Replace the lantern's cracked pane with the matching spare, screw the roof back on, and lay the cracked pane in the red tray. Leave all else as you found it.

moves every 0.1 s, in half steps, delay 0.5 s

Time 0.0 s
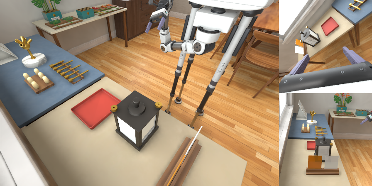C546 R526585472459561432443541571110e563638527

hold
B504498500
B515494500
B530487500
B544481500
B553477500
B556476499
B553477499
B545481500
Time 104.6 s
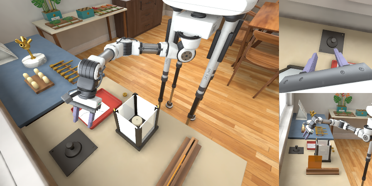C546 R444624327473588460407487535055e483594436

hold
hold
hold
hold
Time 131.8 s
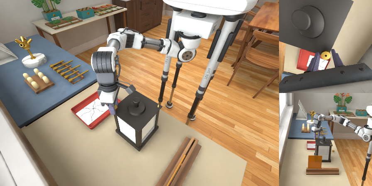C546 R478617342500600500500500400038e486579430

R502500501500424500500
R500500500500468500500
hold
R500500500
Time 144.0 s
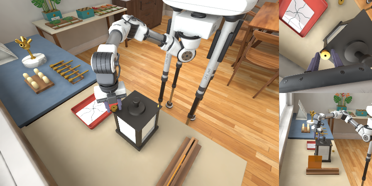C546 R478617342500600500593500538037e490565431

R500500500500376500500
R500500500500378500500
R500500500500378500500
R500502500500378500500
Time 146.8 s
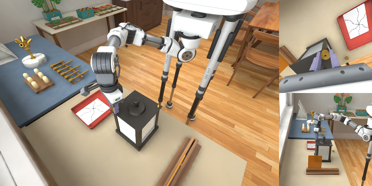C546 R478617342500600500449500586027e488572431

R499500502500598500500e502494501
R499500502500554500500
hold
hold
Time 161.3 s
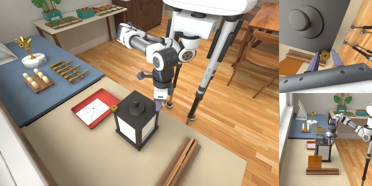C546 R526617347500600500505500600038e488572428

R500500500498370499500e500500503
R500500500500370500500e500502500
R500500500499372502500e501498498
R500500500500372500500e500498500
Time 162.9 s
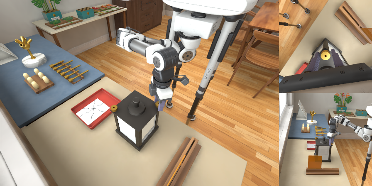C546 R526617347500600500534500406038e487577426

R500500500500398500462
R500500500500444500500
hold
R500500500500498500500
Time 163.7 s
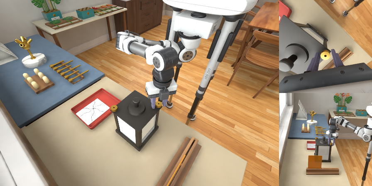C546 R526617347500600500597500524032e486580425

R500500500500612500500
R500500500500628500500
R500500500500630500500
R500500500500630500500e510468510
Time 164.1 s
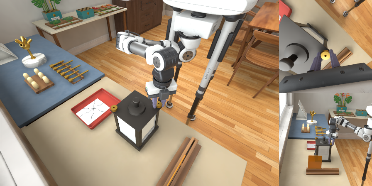C546 R526617347500600500597500523026e486580425

R500500500500630500500e508478506
R500500500500632500500e502492504
R500500500500632500500e503492502
R500500500500630500500e498504499
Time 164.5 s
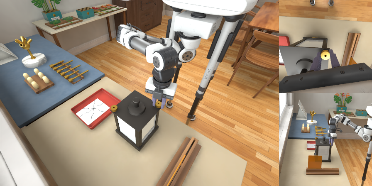C546 R526617347500600500587500451026e488573427

R500500500500630500500e500500500
R500500500501630498500e498504499
R500500500500632500500e498502499
R500500500500630500500e500500500
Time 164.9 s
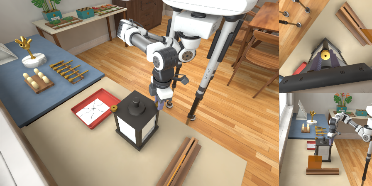C546 R526617347500600500516500401026e489568429

R500500500501630498500e498504499
R500500500501630498500e502498501
R500500500501632498500e498504499
R500500500500632500500e502492504
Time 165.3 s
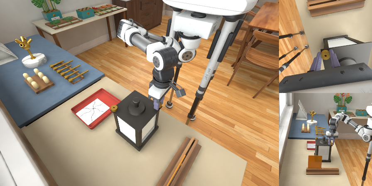C546 R526617347500600500433500426026e489568429

R500500500500630500500e499500502
R500500500500630500500e500500500
R500500500500630500500e498504499
R500500500500632500500e498504499
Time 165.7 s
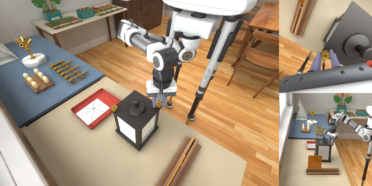C546 R526617347500600500400500505026e489568429

R500500500500630500500e502496501
R500500500500630500500e498504499
R500500500500630500500e503492502
R500500500500632500500
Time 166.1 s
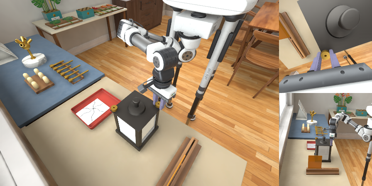C546 R526617347499600500442500581026e489568429

R500500500500604500500
R500500500500556500500
R500500500500518500500
hold
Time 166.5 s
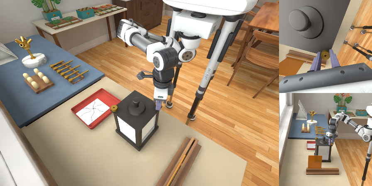C546 R526617347499600500527500596026e489568429

hold
R500500500500498500512
hold
hold
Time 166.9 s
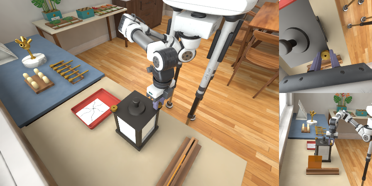C546 R526617347500600500576500565026e492562430

hold
R500500500500492500500
R500500500500452500500
R500500500500406500500e480546489
R500500500500376500500
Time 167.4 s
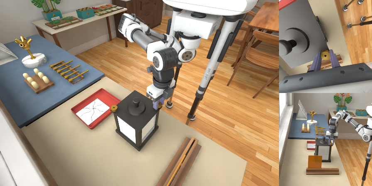C546 R526617347500600500576500565026e492562430

R500502500500370500500
R500500500500370500500
R501500498500370500500
R500500500500370500500e495520493
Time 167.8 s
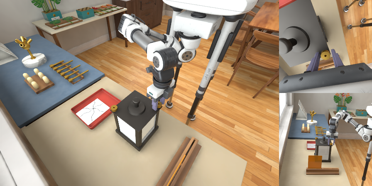C546 R526617347500600500568500574038e491564430

R500502500500370500500e497508500
R500500500500370500500e500496503
R500500500498370499500e500502500
R500500500500370500500e500496503
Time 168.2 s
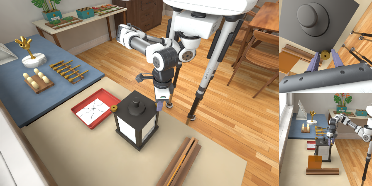C546 R526617347500600500488500599038e487574427

R500500500500370500500e498504499
R500500500500370500500e500498500
R500500500498370499500e500504500
R500500500498370499500e500498503
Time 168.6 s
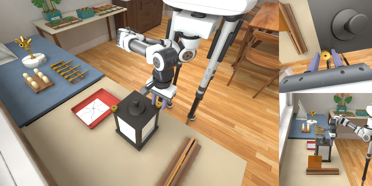C546 R526617347500600500415500553038e487577426

R500500500500370500500e498504499
R500500500500370500500e500498500
R500500500500370500500e500502500
R500500500500370500500e502496501
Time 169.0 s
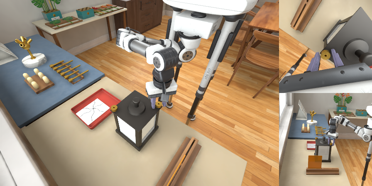C546 R526617347500600500405500467038e487577426

R500500500500368500500e500502497
R500500500500368500500e499498502
R500500500498370499500e500504497
R500500500498370499500e500498503
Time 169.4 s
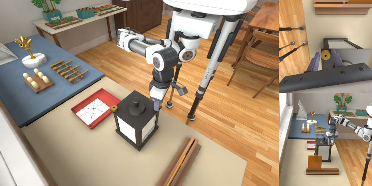C546 R526617347500600500466500406038e487577426

R500500500500370500500
R500500500499370502500e500504497
R500500500500378500462e500504497
R500500500500420500500
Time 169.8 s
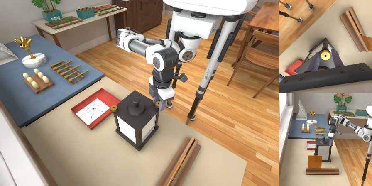C546 R526617347500600500553500415038e487577426

R500500500500466500500
hold
hold
hold
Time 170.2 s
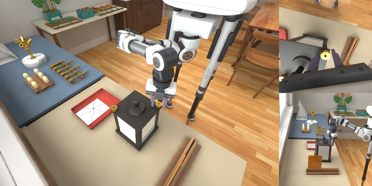C546 R526617347500600500599500487038e486579426

R500500500500508500500
R500500500500550500500
R500500500500596500500
R500498500500624500500e515448517
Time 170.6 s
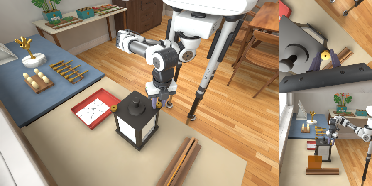C546 R526617347500600500597500523027e486579426

R500498500500630500500
R500498500500630500500e513460513
R500498500500630500500e506480505
R500498500500630500500e500498500
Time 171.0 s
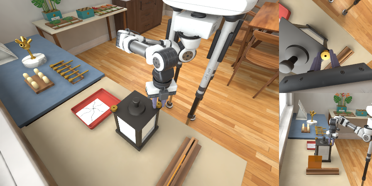C546 R526617347500600500599500511026e486578426

R500498500500630500500e502496501
R500498500501630498500e498504499
R500498500501630498500e500500500
R500498500500632500500e498504499
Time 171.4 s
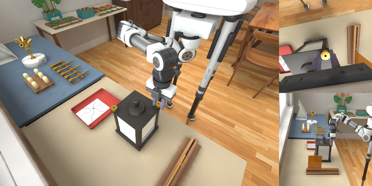C546 R526617347500600500573500432026e489569429

R500498500500632500500e498504499
R500498500500630500500e500498500
R500498500500630500500e501498498
R500498500501630498500e504492501
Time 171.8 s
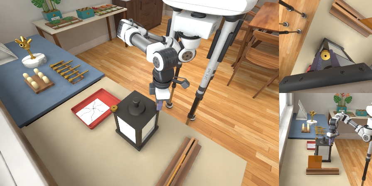C546 R526617347500600500493500400026e489568429

R500498500501632498500e500502500
R500498500501632498500e502496501
R500498500501630498500e497504500
R500498500500630500500e498504499
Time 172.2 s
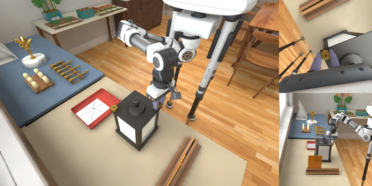C546 R526617347500600500418500443026e489569429

R500498500500630500500e498504499
R500498500500630500500e498504499
R500498500500630500500e502494501
R500498500500632500500e500498500
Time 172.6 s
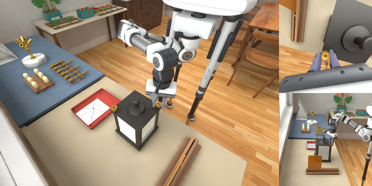C546 R526617347500600500402500518026e489568429

R500498500500632500500e503490502
R500498500500630500500
R500498500500622500500
R500498500500582500500
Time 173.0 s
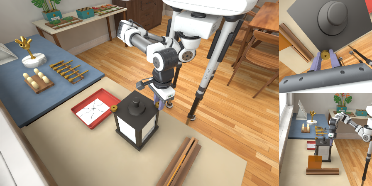C546 R526618347500600500452500588026e489569429

hold
hold
R500498500500500500500
hold
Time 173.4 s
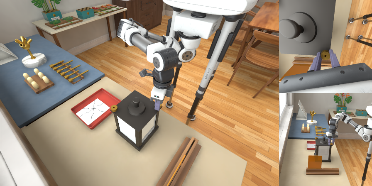C546 R526618347499600500549500587026e490566429

R500498500500500500512
hold
hold
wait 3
R500500500500474500500
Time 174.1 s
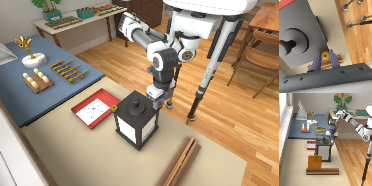C546 R526618347499600500576500565026e492561431

R500500500500426500500
R500502500500386500500e477556487
R500502500500372500500
R500502500500370500500
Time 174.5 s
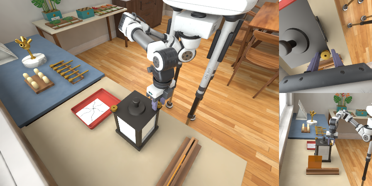C546 R526617347499600500576500565038e492561431

R501500498500370500500
R503500500500370500500
R500500500500370500500e495520493
R499500502500370500500e497508500
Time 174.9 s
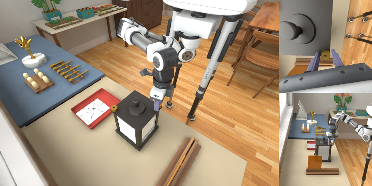C546 R526617347500600500533500595038e490566429

R500500500500370500500e502494501
R500500500500370500500e498504499
R500500500500370500500e500496503
R500500500498370499500e500504497
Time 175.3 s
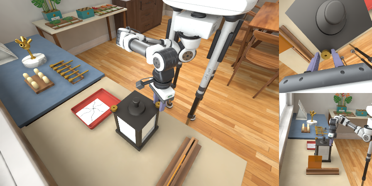C546 R526617347500600500447500585038e487577426

R500500500500370500500e500496503
R500500500500370500500e498504499
R500500500500370500500e500496503
R500500500498370499500e499504502
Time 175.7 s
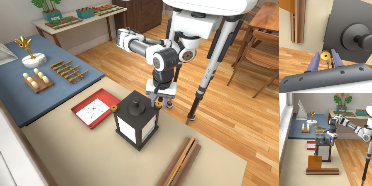C546 R526617347500600500401500512038e487577426

R500500500498370499500e502496501
R500500500500370500500e498504499
R500500500499370502500e502496501
R500500500500370500500e498504499
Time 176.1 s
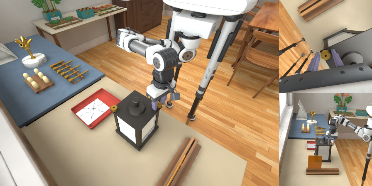C546 R526617347500600500428500430038e487577426

R500500500500370500500e500496503
R500500500500370500500e500502497
R500500500500370500500e502496501
R500500500500368500500
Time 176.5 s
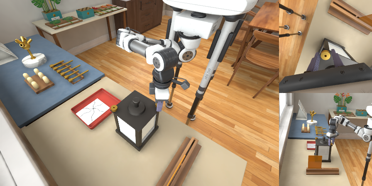C546 R526617347500600500509500400038e487577426

R500500500500370500500e493528492
R500500500500396500462
R501500498500444500500
hold
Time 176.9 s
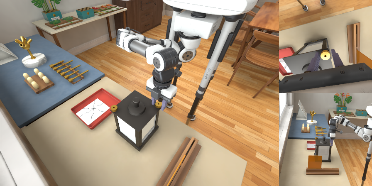C546 R526617347500600500583500445038e487577426

hold
R499500502500500500500
hold
R502500501500526500500
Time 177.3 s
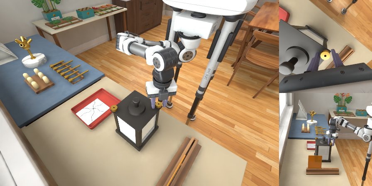C546 R526617347500600500598500520038e486581425

R502500501500574500500
R502500501500614500500
R502500501500630500500
R502500501500632500500e515446517
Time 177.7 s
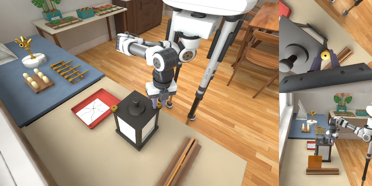C546 R526617347500600500598500522026e486582424

R502500501500632500500
R502500501500632500500e513460513
R502500501500632500500e508478506
R502500501501632498500e500500500
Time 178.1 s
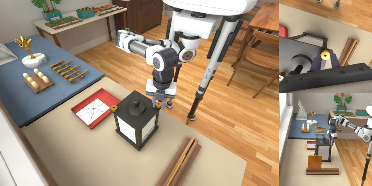C546 R526617347500600500598500481026e486578426

R503500500500632500500e500498500
R503500500500632500500e498504499
R503500500500634500500e503492502
R503500500500634500500e500500500
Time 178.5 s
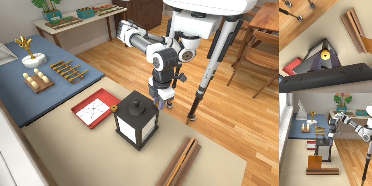C546 R525618347500600500537500407026e489569429

R501500498500632500500e500498500
R501500498500632500500e498502499
R501500498500632500500e498504499
R501500498500632500500e500500500
